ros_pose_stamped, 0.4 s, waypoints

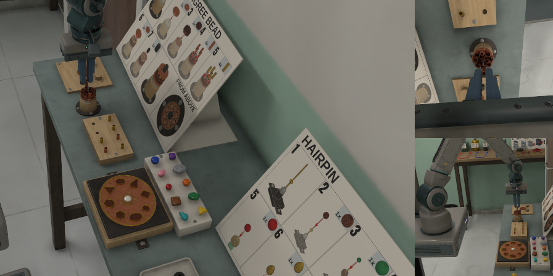R 442 240 87, 0 0 -100, -100 4 0, 6. Base. Camera 105 -792 984, 41 59 -70, 88 -45 15
pose: {position: {x: 0.4420, y: 0.2404, z: 0.0873}, orientation: {x: 0.694, y: -0.720, z: -0.002, w: 0.001}}
gripper: {position: 0.0060}
base: {forward: 0.0000, left: 0.0000, turn_left: 0.000}

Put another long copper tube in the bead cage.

pose: {position: {x: 0.4420, y: 0.2402, z: 0.0721}, orientation: {x: 0.695, y: -0.719, z: -0.002, w: 0.000}}
base: {forward: 0.0001, left: 0.0000, turn_left: 0.000}
